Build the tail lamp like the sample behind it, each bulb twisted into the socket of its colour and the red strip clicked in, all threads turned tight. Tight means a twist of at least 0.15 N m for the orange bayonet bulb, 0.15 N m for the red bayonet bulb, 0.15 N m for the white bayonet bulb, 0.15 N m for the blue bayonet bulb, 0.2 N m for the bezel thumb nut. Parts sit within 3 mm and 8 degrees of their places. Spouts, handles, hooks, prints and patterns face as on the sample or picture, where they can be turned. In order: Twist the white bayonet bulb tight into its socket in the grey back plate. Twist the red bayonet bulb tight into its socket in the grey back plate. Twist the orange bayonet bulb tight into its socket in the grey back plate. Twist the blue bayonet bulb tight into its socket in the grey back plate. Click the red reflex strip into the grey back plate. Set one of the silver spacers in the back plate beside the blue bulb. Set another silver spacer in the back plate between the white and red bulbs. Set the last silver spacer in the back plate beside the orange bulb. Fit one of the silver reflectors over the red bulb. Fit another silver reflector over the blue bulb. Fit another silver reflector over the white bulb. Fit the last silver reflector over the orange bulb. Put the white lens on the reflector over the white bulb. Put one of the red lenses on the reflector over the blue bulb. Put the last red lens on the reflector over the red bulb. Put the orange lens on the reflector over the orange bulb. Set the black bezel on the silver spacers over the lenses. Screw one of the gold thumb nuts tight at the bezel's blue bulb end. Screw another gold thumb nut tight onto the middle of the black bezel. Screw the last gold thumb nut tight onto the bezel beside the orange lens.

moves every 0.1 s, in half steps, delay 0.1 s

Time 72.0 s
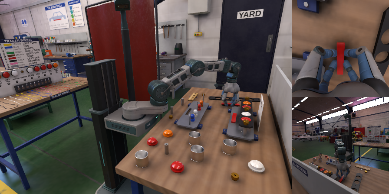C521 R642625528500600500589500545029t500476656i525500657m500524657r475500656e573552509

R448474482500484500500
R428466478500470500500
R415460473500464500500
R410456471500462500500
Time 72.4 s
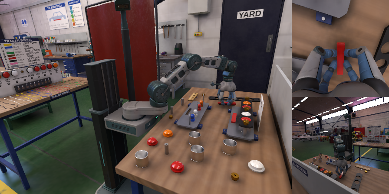C521 R632620525500600500584500555029t500476656i525500657m500524657r475500656e565540504

R410456471501462502500
R408456472501462502500
R408458472499464503500
R408456472499464503500
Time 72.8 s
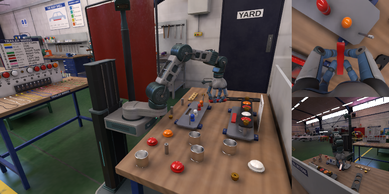C521 R613611519501600500566499576029t500476656i525500657m500524657r475500656e548525494

R410456471499462503500
R409456469501462502500
R407456470501462502500
R408456472499462503500
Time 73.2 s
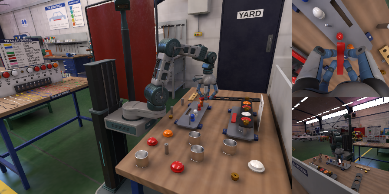C521 R594602512501600500543499590029t500476656i525500657m500524657r475500656e530517484

R408460472499462503500
R410470471499462503500
R418508474499462503500
R434548480499464503500
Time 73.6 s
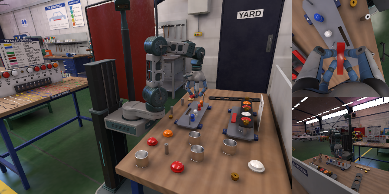C521 R574594506501600500517500599029t500476656i525500657m500524657r475500656e511514474

R459574488499464503500
R479576492501462502500
R490562498501462502500
R497542499500466500500
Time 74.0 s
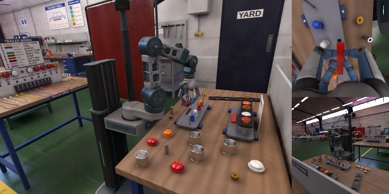C521 R564608503501600500489500599029t500476656i525500657m500524657r475500656e507514470

R500520500500478500500
hold
hold
hold
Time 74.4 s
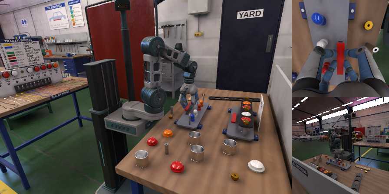C521 R564613503500600500473500596029t500476656i525500657m500524657r475500656e509514471

hold
R500508500
R500516500500498500500
R500520500
R500520500
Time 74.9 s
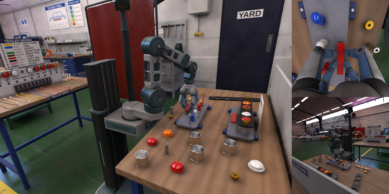C521 R564615503500600500472500596029t500476656i525500657m500524657r475500656e510514471

R497520499
R500520500
R500516500
R500510500
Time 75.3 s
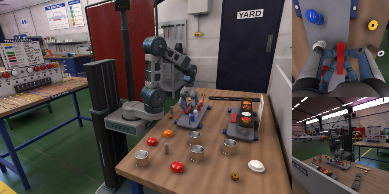C521 R564619503500600500472500596029t500476656i525500657m500524657r475500656e512514473

hold
hold
Rt500509496i486500493m500485493r514500494
Rt500501500i501500500m500501500r501500500
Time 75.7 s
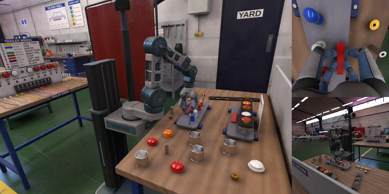C521 R564620503500600500472500596029t500476656i525500657m500524657r475500656e512514473

Rt500498500i502500500m500502500r498500500
Rt500496500i504500500m500504500r496500500
Rt500494500i505500500m500506500r494500500
Rt500492501i507500501m500508501r493500501
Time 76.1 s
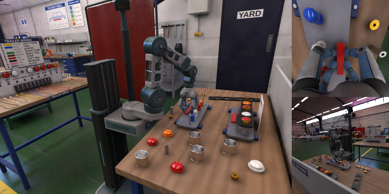C521 R564620503500600500472500596034t500473656i528500656m500527657r472500656e512514473

Rt500492501i507500501m500508501r493500501
Rt500493501i507500501m500507501r493500501
R499496498t500494501m500506501r494500501
R501482497t500496501i503500501m500503501r497500501
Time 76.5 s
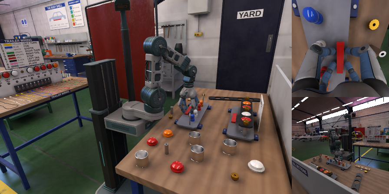C521 R564620503500600500472500596048t500467657i534500657m500534657r466500657e512514473

R502474499t500512496i480500493m500480493r520500493
R502478504t500530486i457500477m500457476r544500476
R504488509t500531484i456500473m500456472r544500472
R506494508t500499505i505500506m500505506r495500506
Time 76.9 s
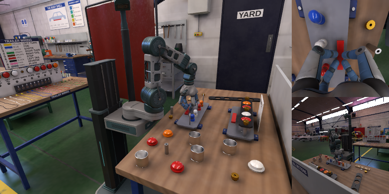C521 R564616504500600500472500596007t500485649i510500647m500510647r490500647e510514472

R503504507t500495510i507500511m500507511r492500511
R502512504t500497508i506500510m500505510r494500510
R500518500t500502499i498500500m500498500r502500500
R499518498t500522487i470500480m500469479r531500480
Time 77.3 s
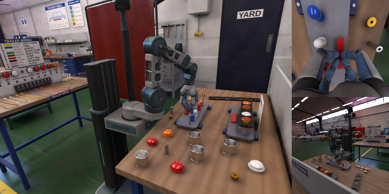C521 R565617505500600500472500596015t500483657i516500657m500517657r484500656e512514473

R499522498t500504498i494500497m500493497r506500497
R500522500t500515492i477500485m500476484r523500485
R498522501t500526481i461500464m500460464r538500464
Rt500532474i455500452m500454452r544500452
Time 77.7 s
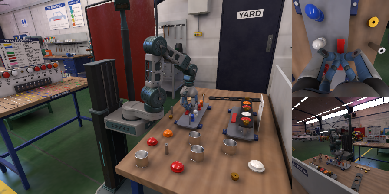C521 R565618505501600500472500596002t500489653i509500652m500510653r491500652e513514474

R500522500m500455452r543500453
hold
Rt500530475
R500512500
R500498500
R500478500t500527479i460500460m500459459r539500460
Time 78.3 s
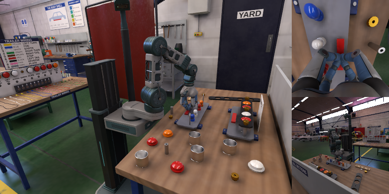C521 R565618505500600500472500596000t500490652i508500652m500509652r492500652e513514474

R500456500t500513492i478500483m500476482r522500483
R499448498t500494503i505500501m500503501r495500501
R500458500t500486505i516500505m500514505r485500505
R500476500
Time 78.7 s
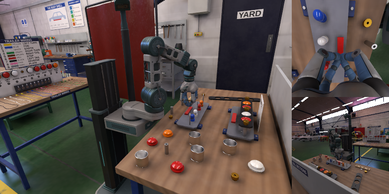C521 R565610505500600500472500596005t500487654i511500653m500512653r489500653e509514472

R500490500i511500504r489500504
hold
hold
R488498503t500499500i502500500m500502500r498500500
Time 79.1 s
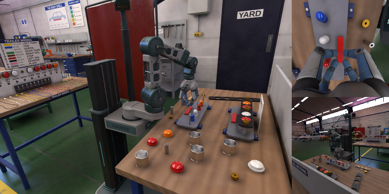C521 R565608505500600500472500596027t500476657i523500657m500523657r477500657e508514471

R474496505500502500500
R459494508500514500500i501500500r499500500
R450492510500526500500
R446490512500532500500
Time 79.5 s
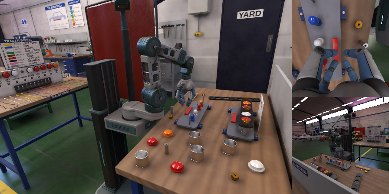C521 R559607506500600500479500598030t500476657i524500657m500524657r476500657e504514469

R446490512500534500500
R446490512501534502500
R446490512501534502500e485504467
R448492511501534502500
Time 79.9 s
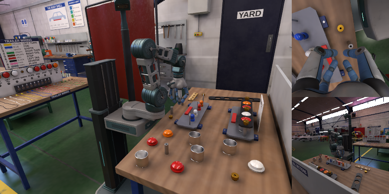C521 R547605508501600500503500600030t500476657i525500657m500525657r476500657e498515462

R453494508501534502500
R467500509501532502500
R478506506499530503500e504494494
R488504503499520503500e503490505
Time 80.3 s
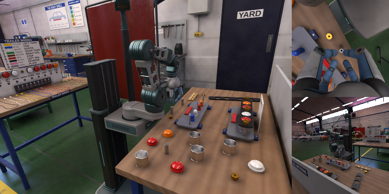C521 R538604510501600500527500596030t500476657i525500657m500525657r476500657e496516456

R496502502
hold
hold
R502518499502500499500
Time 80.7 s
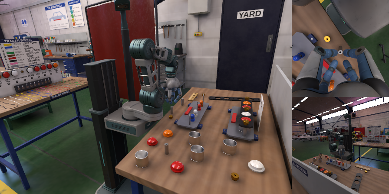C521 R537605511500600499533501594030t500476657i525500657m500525657r476500657e497515457

R502536499
R500548500
R500550500e514492526
R500544500e510492526
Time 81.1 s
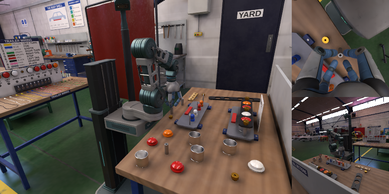C521 R538612511500600500533500594030t500476657i525500657m500525657r476500657e498515459

R497534499e507498521
R500522500e504500514
R500514500t500505500i494500500m500495500r505500500
R500508500t500511500i488500500m500489500r512500500
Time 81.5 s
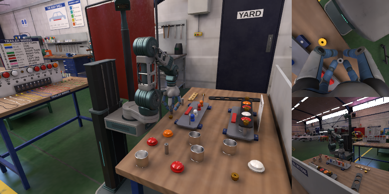C521 R538619511500600500533500594030t500476657i524500657m500525657r476500657e500514463

R500504500t500511500i488500500m500488500
Rt500502500i497500499m500497499r503500499
Rt500505497i491500495m500491495r509500495
Rt500510493i483500489m500483489r518500489
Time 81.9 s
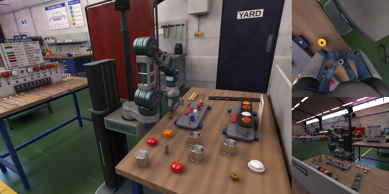C521 R538620510500600500533500594015t500483658i517500658m500517658r483500658e500513464

Rt500513492i479500487m500479488r521500487
Rr520500488
Rt500511494m500481489
R502498499
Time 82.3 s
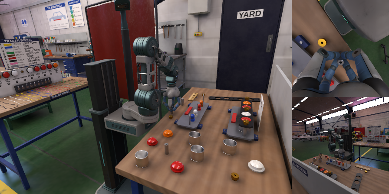C521 R538620510500600500533500594011t500485656i515500656m500515656r485500656e500513464

R504492489i481500489
R509486476500502500500
R516474458500516500500
R521464444500530500500
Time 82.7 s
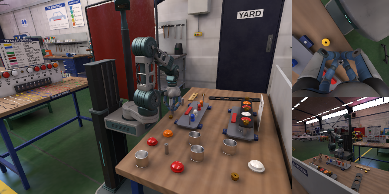C521 R539618507500600500535500594011t500485656i515500656m500515656r485500656e499513462

R525458434500536500500
R527454430498536501500
R528454428498538501500
R528454428500538500500
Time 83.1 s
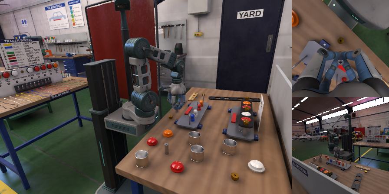C521 R544608493500600500558500582011t500485656i515500656m500515656r485500656e491514457

R526454427499538498500
R527454428497536499500
R527454428498536501500
R529456429498538501500
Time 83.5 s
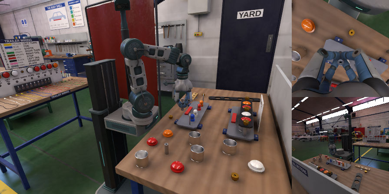C521 R550598478500600500578500563011t500485656i515500656m500515656r485500656e484514455

R526460433500538500500
R523466439500536500500
R517482455498536501500
R513496470497534499500
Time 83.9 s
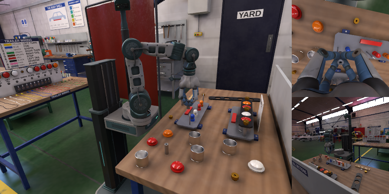C521 R555590464500600501592500539011t500485656i515500656m500515656r485500656e484514456

R505502487497522499500
hold
hold
R501500502500500500500
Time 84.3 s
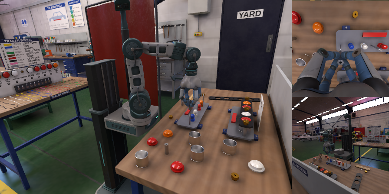C521 R556591461500600500596500527011t500485656i515500656m500515656r485500656e485513456

hold
hold
R500508500
R500516500
R500520500
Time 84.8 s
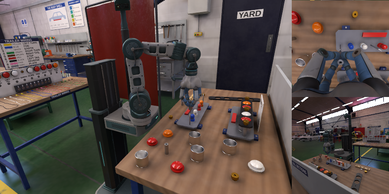C521 R556591461500600500596500527011t500485656i515500656m500515656r485500656e485513456

R500518500
R500518500
R500518500
R500516500
